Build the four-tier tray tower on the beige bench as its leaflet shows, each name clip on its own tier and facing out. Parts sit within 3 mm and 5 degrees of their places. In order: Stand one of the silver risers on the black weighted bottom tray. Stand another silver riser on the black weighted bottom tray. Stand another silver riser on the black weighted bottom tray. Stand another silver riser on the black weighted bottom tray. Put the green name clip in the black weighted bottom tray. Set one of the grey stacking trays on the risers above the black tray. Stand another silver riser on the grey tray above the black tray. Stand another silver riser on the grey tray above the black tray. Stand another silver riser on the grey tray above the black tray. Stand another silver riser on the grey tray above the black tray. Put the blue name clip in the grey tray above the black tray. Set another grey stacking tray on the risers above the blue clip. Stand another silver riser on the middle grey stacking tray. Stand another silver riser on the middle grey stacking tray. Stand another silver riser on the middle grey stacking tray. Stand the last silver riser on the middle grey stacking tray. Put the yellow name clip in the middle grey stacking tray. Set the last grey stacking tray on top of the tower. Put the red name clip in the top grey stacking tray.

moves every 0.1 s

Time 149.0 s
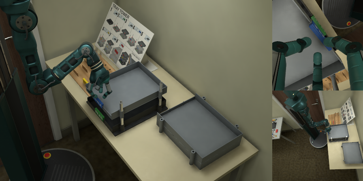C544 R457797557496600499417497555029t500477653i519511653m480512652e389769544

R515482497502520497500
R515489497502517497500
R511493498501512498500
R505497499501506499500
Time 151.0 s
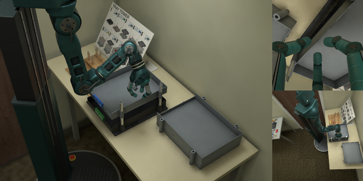C544 R503793552500600503431498573029t500477653i519511653m480512652e438768543

hold
hold
hold
hold
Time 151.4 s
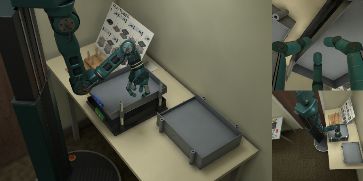C544 R503793552500600503431498573029t500477653i519511653m480512652e438768543

hold
hold
hold
R506502494501506500500
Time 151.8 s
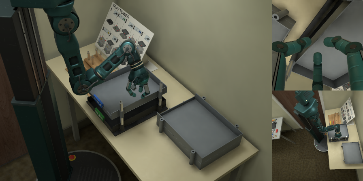C544 R503793552500600503432498573029t500477653i519511653m480512652e438768543

R514506488502514500500
R523510481504522499500
R528512475505528498500
R531512471506532498500
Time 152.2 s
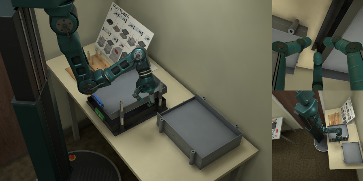C544 R514797543504599509462493592029t500477653i519511653m480512652e445767544

R533513470506533498500
R533513470506533498500
R533513470507534498500
R532513470507534498500
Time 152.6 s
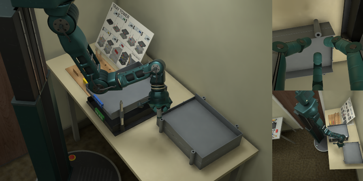C544 R529803530513598516513482598029t500477653i519511653m480512652e459764540

R531513471507533498500
R530512472508533498500
R528511474508533498500
R524510477508532499500
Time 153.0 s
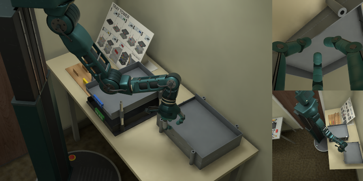C544 R542809518524595519557470577029t500477653i519511653m480512652e472757533

R520510482508529501500
R514507487506522502500
R508504492503515501500
R503502497502508500500
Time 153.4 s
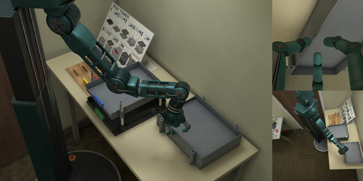C544 R547811513527594519577467555029t500477653i519511653m480512652e481751528

R501500499
R500499500500500500500
hold
R500502500
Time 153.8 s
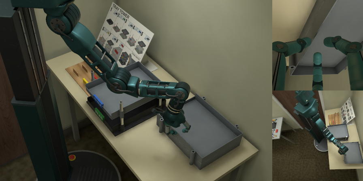C544 R547811513528594519578466553029t500477653i519511653m480512652e481751528

R502510500
R503518499499500500500
R501523499
R499526499
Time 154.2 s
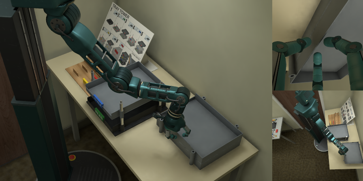C544 R548820513527594519578467553029t500477653i519511653m480512652e483750527

R499524499500500500500
R499520499
R499511499
hold
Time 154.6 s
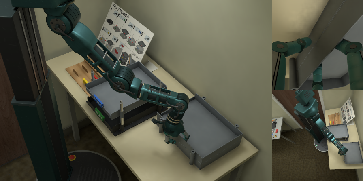C544 R548827512527594519578467553029t500477653i519511653m480512652e484748527

hold
hold
Rt500506500i495497500m504498500
hold
Rt500506500i495497500m504498500
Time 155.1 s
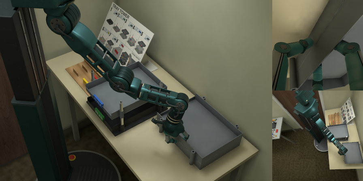C544 R548827512527594519578467553021t500482653i516509653m483510652e484748527

Rt500506500i494497500m504497500
Rt500506500i494497499m504498500
Rt500506500i494496499m505497500
Rt500506500i493496499m505497500
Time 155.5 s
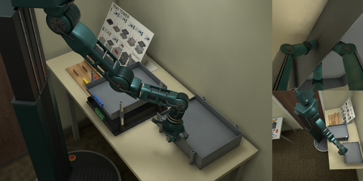C544 R548827512528594519578467553011t500489653i513507654m487508653e484748527

Rt500506500m505497500
Rt500501499i493496498m506497499
Ri492495498m507496499
Rm507496498
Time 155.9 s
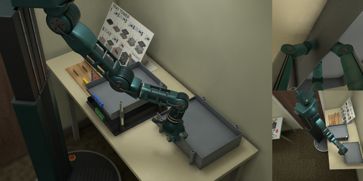C544 R548826513527594519578467553007t500488653i511506654m490506654e484748527

R499502499t500501499i493496498m507496498
Rt500515493i483490489m517490489
Rt500526484i470483474m529483475
Rt500534476i463479462m536479463
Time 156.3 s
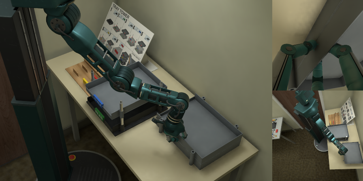C544 R548827512527594518578467553000t500489653i506504652m494503652e484748527

Ri464479464
Ri465480465m534480466
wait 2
R500498500501500498500
R501493500502500497500
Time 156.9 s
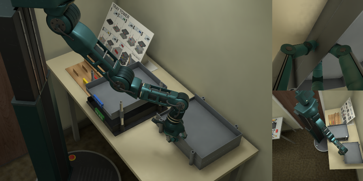C544 R548827512527594518578467553000t500490653i506503652m494503652e484749527

R502485500503500496500
R502478501503500495500
R502478501
R500480501
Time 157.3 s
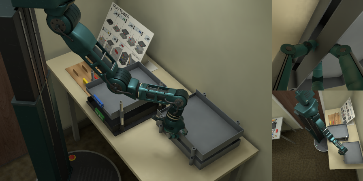C544 R548820513530593520577463552000t500489653i506503652m494503651e481751527

R500487500
hold
hold
R501491495502497498500
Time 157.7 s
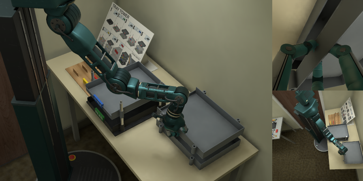C544 R548817513530593520577464552000t500489653i506503652m494503651e481751527

R501483491502493498500
R502473485503489498500
R501468480503486499500
R502464477503484499500
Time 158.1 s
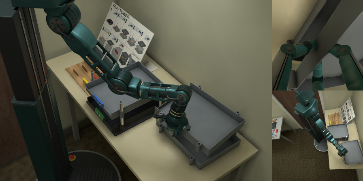C544 R549807507526593527568463563000t500489653i506503651m494503651e483748523

R502463477503483499500
R504463478502483498500
R504464480501483498500
R504466482501484499500
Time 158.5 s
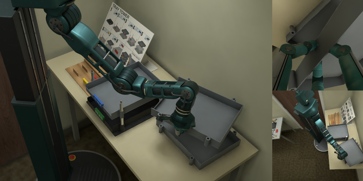C544 R550791497517593534550462578000t500489653i506503651m494503651e489741517

R505469484501486499500
R504476488501489499500
R502483492502492499500
R501491496
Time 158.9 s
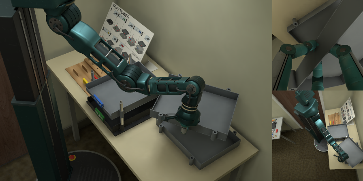C544 R552781492511593536536463586000t500489653i505503651m494503651e493735513

R500496499
R499498501502500498500
hold
R499498500503500499500
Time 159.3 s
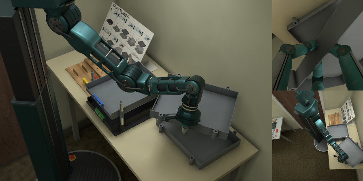C544 R552781492511593536534462586000t500489653i505503651m494503651e493735513

hold
hold
hold
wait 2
R499498501
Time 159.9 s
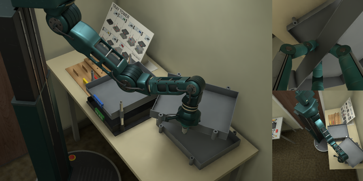C544 R552781492511592537535462586000t500489653i505503651m494503651e493734512

hold
R499498500
hold
hold
B497500500
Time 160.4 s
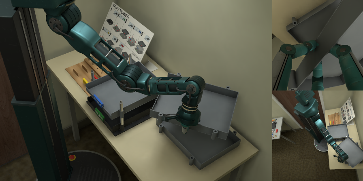C544 R552781492511592537535462586000t500489653i505503651m494503651e493734512

B487500500
B474500500
B461500500
B451500500
